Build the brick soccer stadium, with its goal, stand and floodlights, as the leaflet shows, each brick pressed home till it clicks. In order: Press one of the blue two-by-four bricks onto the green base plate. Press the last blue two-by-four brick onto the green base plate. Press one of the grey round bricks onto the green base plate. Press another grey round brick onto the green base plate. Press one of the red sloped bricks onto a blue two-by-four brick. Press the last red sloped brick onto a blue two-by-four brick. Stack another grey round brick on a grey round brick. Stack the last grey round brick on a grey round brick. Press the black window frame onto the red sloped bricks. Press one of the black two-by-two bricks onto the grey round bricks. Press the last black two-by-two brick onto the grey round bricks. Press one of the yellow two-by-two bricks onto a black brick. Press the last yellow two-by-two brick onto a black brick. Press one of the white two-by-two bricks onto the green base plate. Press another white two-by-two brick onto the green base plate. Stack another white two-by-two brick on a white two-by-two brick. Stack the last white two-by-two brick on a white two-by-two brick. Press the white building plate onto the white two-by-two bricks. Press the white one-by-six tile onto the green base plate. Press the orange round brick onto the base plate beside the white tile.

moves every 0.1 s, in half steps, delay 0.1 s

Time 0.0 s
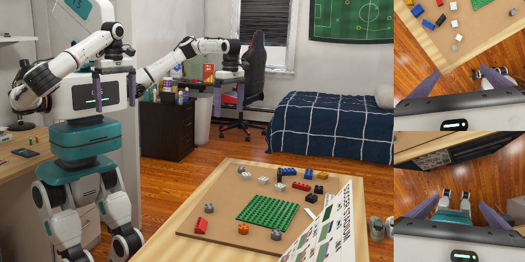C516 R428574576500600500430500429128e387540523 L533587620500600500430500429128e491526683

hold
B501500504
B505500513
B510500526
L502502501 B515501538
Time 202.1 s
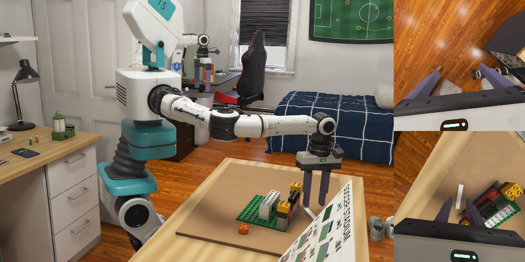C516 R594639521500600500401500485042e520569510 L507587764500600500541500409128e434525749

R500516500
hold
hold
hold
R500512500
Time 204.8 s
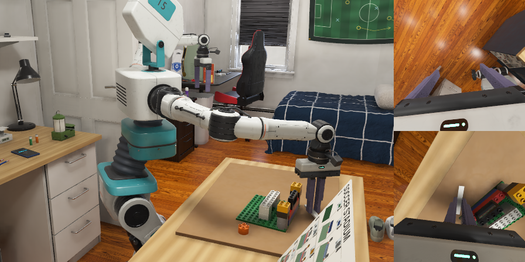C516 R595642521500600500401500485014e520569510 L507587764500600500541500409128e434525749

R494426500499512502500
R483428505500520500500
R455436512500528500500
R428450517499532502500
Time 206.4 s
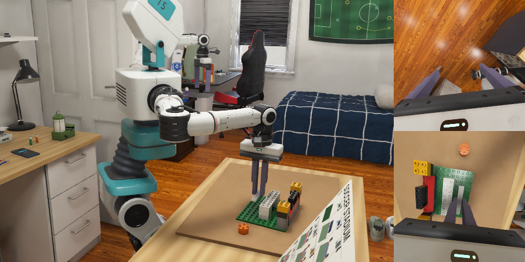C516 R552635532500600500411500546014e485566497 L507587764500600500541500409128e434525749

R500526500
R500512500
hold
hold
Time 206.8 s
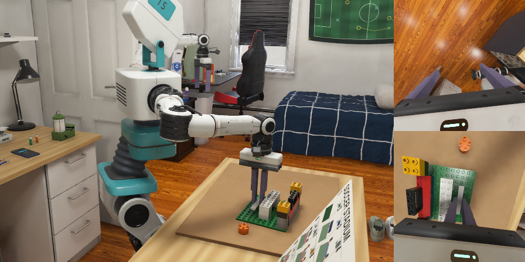C516 R552642532500600500411500546014e486566497 L507587764500600500541500409128e434525749

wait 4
R500506500
R502510501
R502510501
R500508500
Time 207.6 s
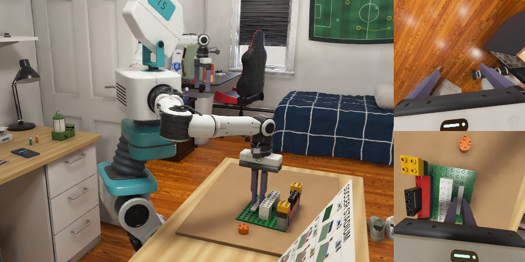C516 R552643532500600500411500546014e486566497 L507587764500600500541500409128e434525749

R500508500
R500508500
R500506500
R500506500
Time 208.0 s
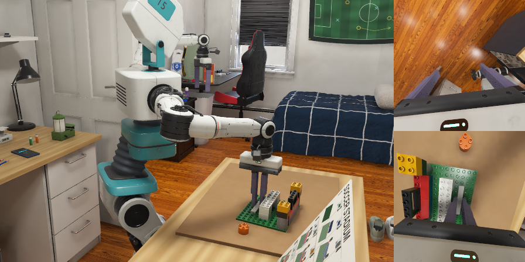C516 R552645532500600500411500546014e486565497 L507587764500600500541500409128e434525749

hold
hold
R500510500e501510498
R500514500e502508501
R500518500
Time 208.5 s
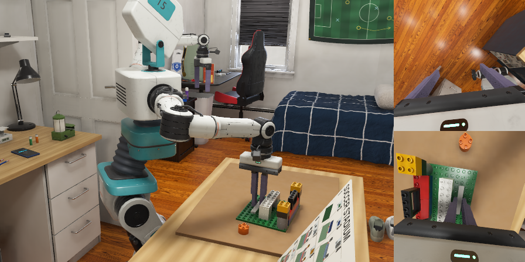C516 R552645532500600500411500546014e486566497 L507587764500600500541500409128e434525749

R500522500
R501524498
R499524497
hold
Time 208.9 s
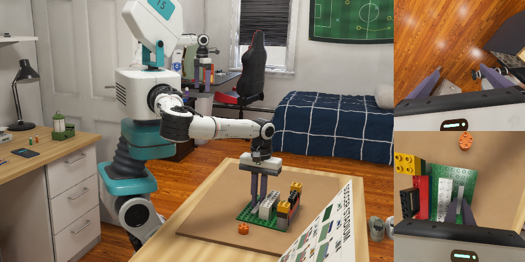C516 R552646532501600500411501546014e487566497 L507587765500600500541500409128e434525749

hold
hold
R499512497
R499502497501500503510
R501500498499500502507
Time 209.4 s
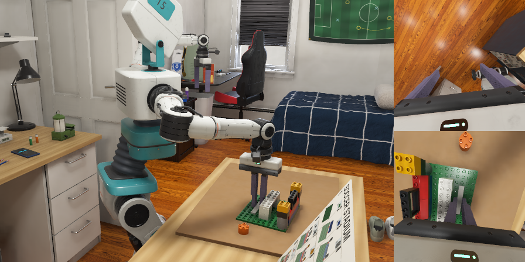C516 R552646532500600500411500546014e486566497 L507588765500600500541500409128e434525749

hold
R500500500
hold
R500500500
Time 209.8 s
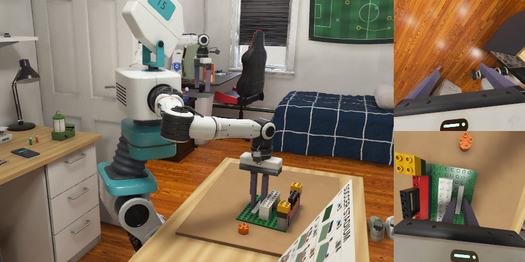C516 R552645532500600500411500546021e487566497 L507587764500600500541500409128e434525749

hold
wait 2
R500480500
R500460500
R500450500
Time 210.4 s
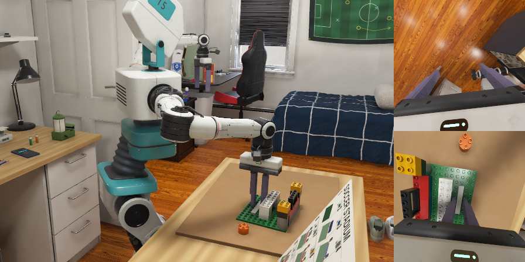C516 R552645532500600500411500546021e486566497 L507587764500600500541500409128e434525749

R499448497500502500517
R492446482500512500500
R481452463502522501537e469508497
R471474439502530501500e450508497
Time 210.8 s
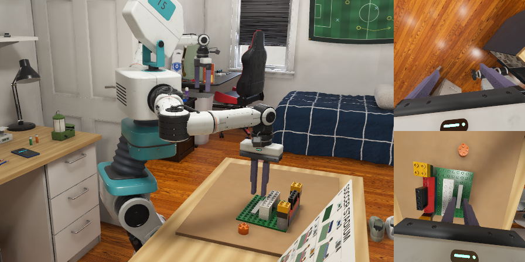C516 R551632530500600500413500549032e484566497 L507587764500600500541500409128e434525749

R465496419500534500500e437504498
R461510414499534502500e436500500
R460516415499534502500e442500502
R464516423498532499500e449500505
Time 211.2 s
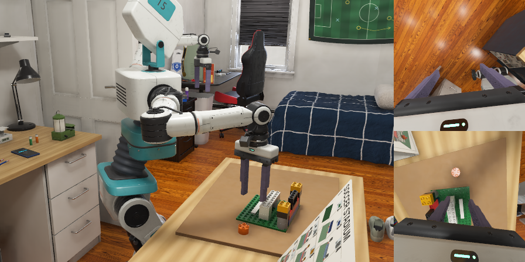C516 R544630514500600501427500569058e471567496 L507587764500600500541500409128e434525748

R469518432498528499500e460500505
R475522444500522500500e471500504
R481524459499518502500e480500501
R489524477497512501500e492502499
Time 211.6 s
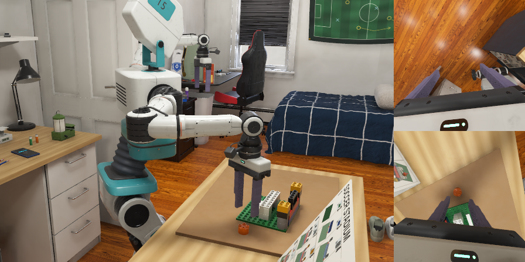C516 R537634500500600501444499583058e462567497 L507587764500600500541500409128e434525749

R496522492498504499500e496502499
R500516500e499504502
R500510500
hold
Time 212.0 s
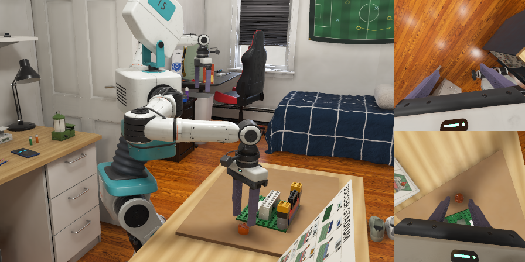C516 R536638497500600500448500585058e461568498 L507587764500600500541500409128e434525748

hold
hold
R502512501
R502524501500500500490
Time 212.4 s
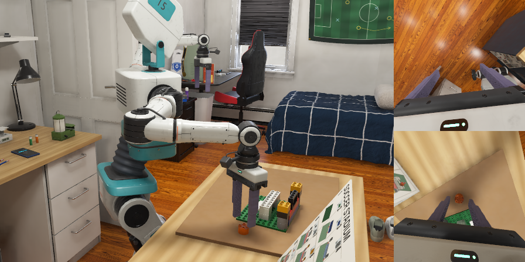C516 R536639497500600500448500585058e461568498 L507587764500600500541500409128e434525748

R502528501
R500526500
R500520500
R500514500
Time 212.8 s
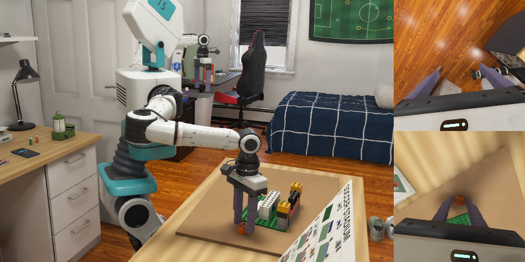C516 R536645497500600500448500585048e462568498 L507587764500600500541500409128e434525748

hold
hold
R500500500500500500460
R500500500500500500460
R500500500500500500460
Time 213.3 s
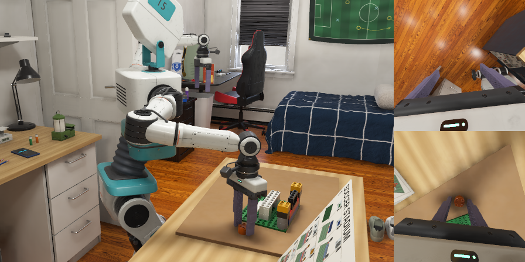C516 R536646497500600500448500585048e462568498 L507587764500600500541500409128e434525748

hold
R500500500500500500469
hold
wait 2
R500488500
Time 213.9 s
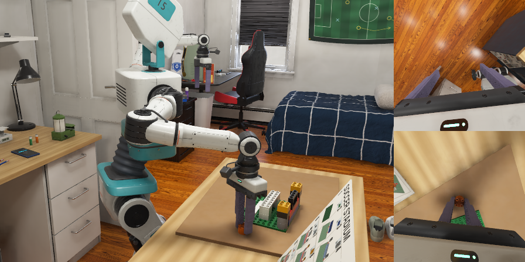C516 R536646497500600500448500585030e462568498 L507587764500600500541500409128e434525748

R501474503500498500500
R504456518500488500500e500500500
R510446538500478500500e510498497
R519452566500470500500e523496496
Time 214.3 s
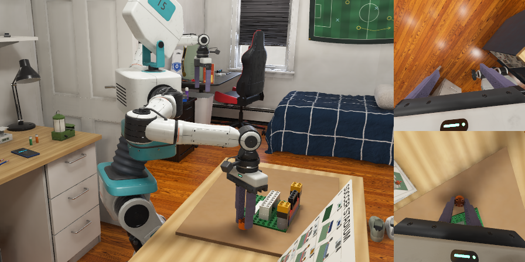C516 R537641498500600500445500583030e461568498 L507587764500600500541500409128e434525748

R525466590501466503500e539500493
R528476599502466501500
R529486598502466501500
R525498590500468500500
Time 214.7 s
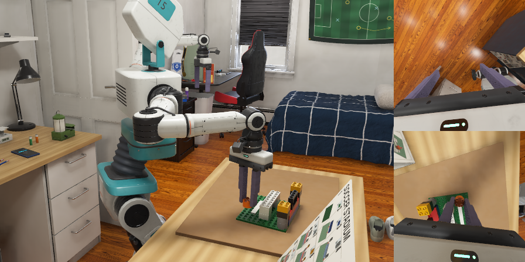C516 R541632516500600500426500568030e469567497 L507588764500600500541500409128e434525749

R523510578500472500500
R516526557502476501500
R509536535502482501500
R505534517503490499500
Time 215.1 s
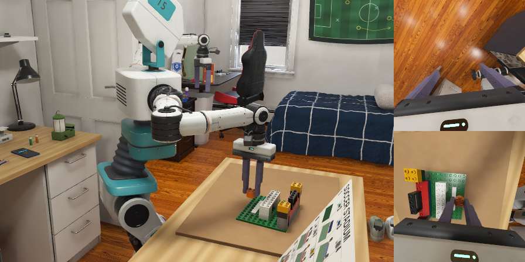C516 R546633531500600499415500552030e481566496 L507587764500600500541500409128e434525748

R502526505e501506498
R500516500
R501508498
R500504500
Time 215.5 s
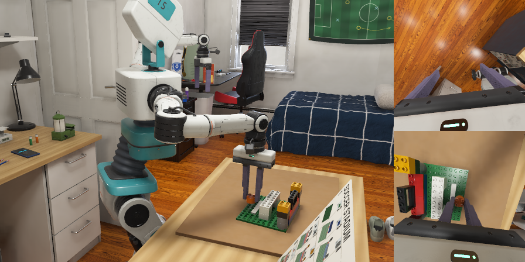C516 R547640534500600500411500546030e482567496 L507587764500600500541500409128e434525749

R500502500
hold
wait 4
R500506500500498500500
R502510501
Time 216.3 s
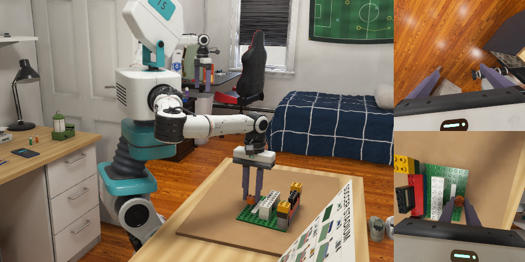C516 R547641534500600500411500546030e482567496 L507587764500600500541500409128e434525749

R502510501498498499500
R500508500
R500508500
R500506500
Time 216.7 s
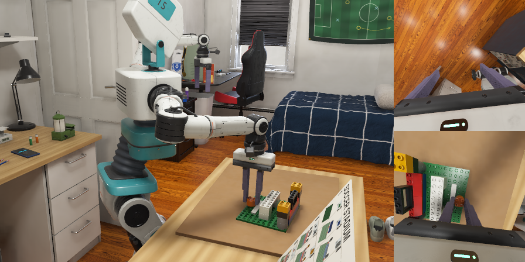C516 R547643534500600499411500545030e483567497 L507587764500600500541500409128e434525749

R500508500
R500508500
R500510500
R500514500
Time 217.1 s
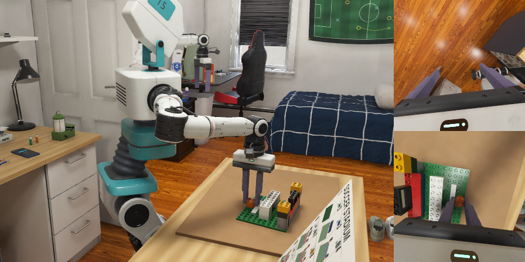C516 R547644534500600500411501545030e483566497 L507587764500600500541500409128e434525749

R500518500
R500518500
R500520500
R500522500
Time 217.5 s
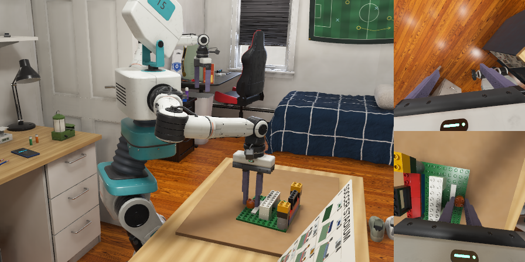C516 R547645534500600499411501545030e483566497 L507587765500600500541500409128e434525749

R500524500
hold
hold
R500512500
R500502500502498501512
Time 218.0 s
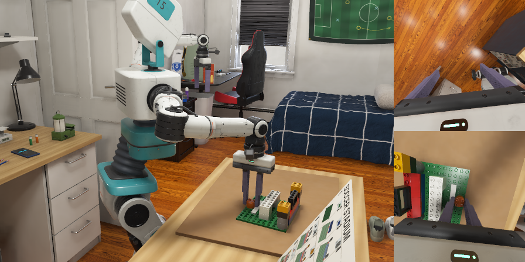C516 R547645534500600500411500545030e483566497 L507588765500600500541500409128e434525749

R500500500
R500500500500500500500
hold
hold
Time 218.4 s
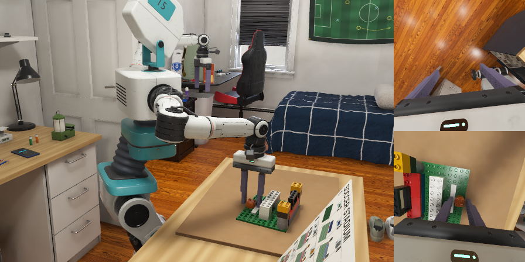C516 R547645534500600500411500545042e483566497 L507587764500600500541500409128e434525749

hold
R500472500
R500444500e492508499
R500430500
R499426502500500500540
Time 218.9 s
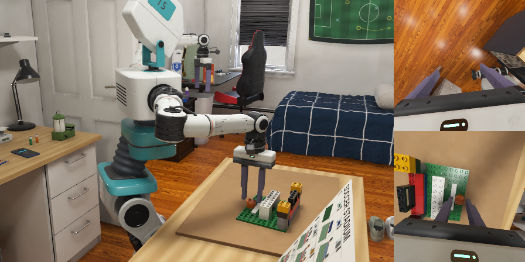C516 R547639534500600500411500545042e482567496 L507587764500600500541500409128e434525748

R495424502500500500540
R490422505499500502540
R487418508499500502540
R484416509500500500540e510484502 Le500498500
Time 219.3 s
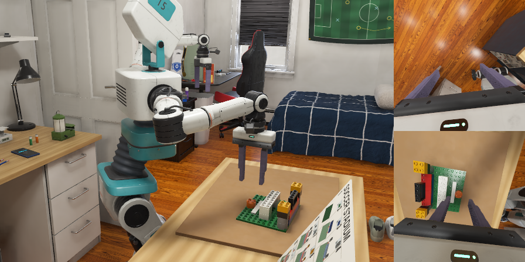C516 R546622535500600500411500545067e482567496 L507587764500600500541500409128e434525748

R484422509500500500540e508474503
R487432508499500502521e508472501
R489446507e511472504
R492460505e508480503
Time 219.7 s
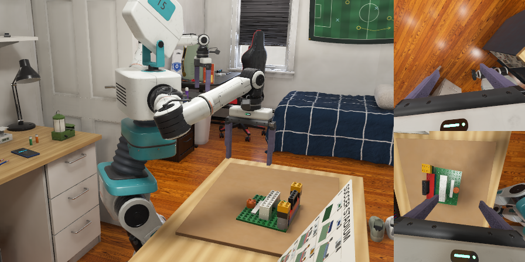C516 R542605537501600500411501545128e484563497 L507587764500600500541500409128e434525748

R495478502e504490501
hold
R500500500
hold
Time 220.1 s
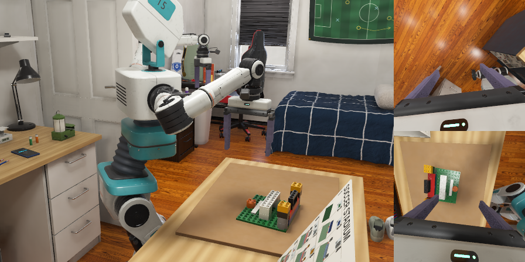C516 R541599537500600500411500545128e485560497 L507587764500600500541500409128e434525748

hold
hold
hold
hold
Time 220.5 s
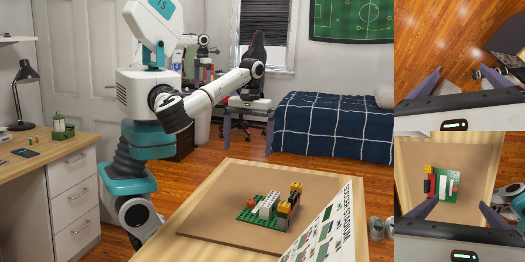C516 R541599537500600500411500545128e485560497 L507587764500600500541500409128e434525748

hold
hold
hold
hold
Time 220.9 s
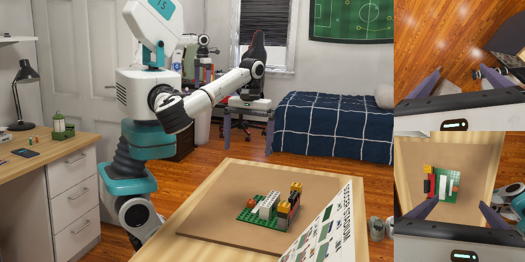C516 R541599537500600500411500545128e485560497 L507587764500600500541500409128e434525748

done
